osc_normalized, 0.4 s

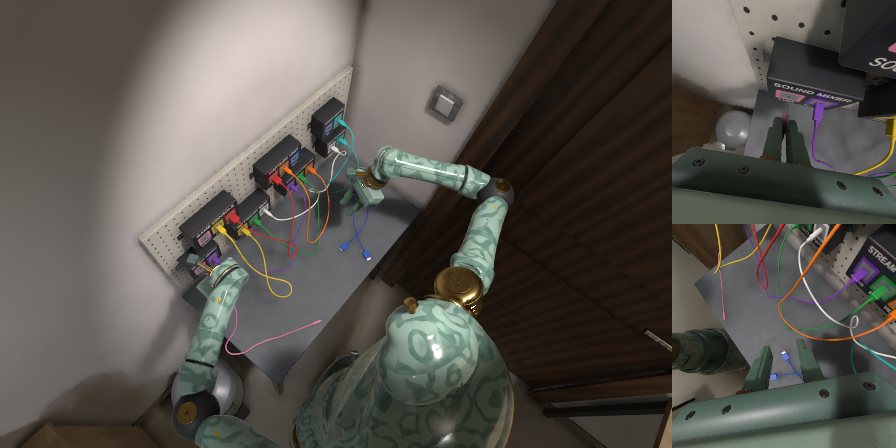R 427 -370 1065, 25 44 -86, 87 -50 0, 34. L 606 32 1011, 49 -2 -87, -6 -100 -1, 8. Base. Camera 198 195 2103, 19 -42 -89, -80 -58 11

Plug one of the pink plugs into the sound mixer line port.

[0.000, 0.000, 0.000, 0.000, 0.000, 0.000, 0.39, 0.077, -0.003, -0.015, 0.000, 0.000, 0.000, 1.00, 0.000, 0.000, 0.000]
